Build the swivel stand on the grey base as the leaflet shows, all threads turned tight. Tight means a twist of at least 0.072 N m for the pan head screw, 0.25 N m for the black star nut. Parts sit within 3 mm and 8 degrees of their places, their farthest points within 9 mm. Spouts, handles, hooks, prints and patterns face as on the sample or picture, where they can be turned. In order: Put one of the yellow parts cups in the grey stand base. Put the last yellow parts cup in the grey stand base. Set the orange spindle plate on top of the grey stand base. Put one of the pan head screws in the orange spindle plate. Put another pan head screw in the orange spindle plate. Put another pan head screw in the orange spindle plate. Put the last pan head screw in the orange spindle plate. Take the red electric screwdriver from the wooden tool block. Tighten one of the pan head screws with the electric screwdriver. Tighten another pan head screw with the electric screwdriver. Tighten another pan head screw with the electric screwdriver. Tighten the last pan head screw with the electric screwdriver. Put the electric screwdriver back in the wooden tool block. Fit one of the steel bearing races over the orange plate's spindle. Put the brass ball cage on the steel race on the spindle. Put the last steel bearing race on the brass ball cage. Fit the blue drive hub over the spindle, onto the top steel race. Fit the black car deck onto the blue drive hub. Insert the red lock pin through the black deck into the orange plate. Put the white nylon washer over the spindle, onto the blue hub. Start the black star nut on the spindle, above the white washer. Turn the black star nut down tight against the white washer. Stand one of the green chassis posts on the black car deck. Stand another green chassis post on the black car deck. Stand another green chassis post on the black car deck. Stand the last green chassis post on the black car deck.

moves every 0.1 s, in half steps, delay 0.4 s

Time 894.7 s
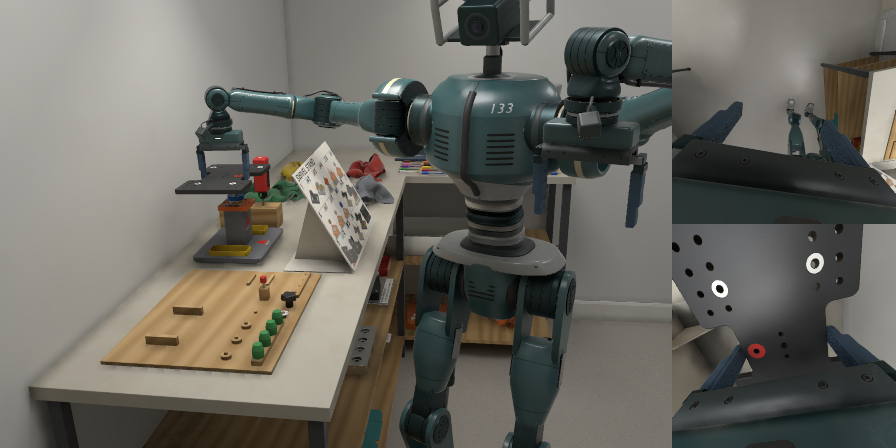C519 R420611683501600500401501516110e492570695 L584574461500600500417500556110e649533496

R500530500
R501512497
hold
hold
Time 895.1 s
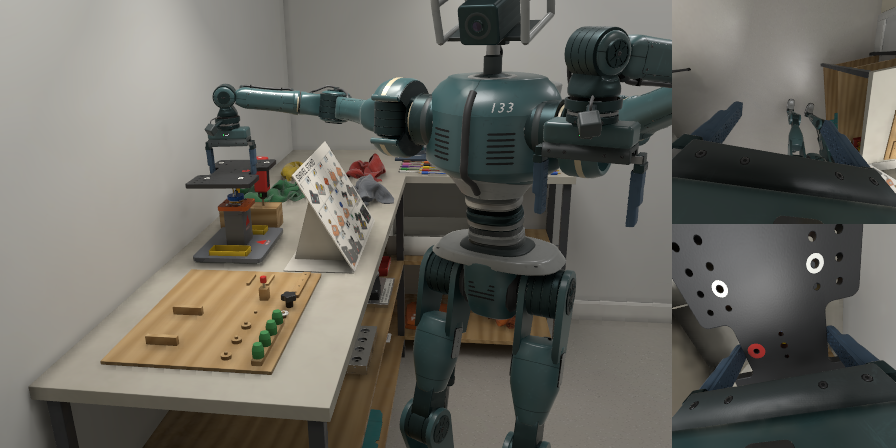C519 R422614698501600501401501516110e496568697 L584574461500600500418500557110e649533496

hold
hold
R500500500
R501504497499500503500
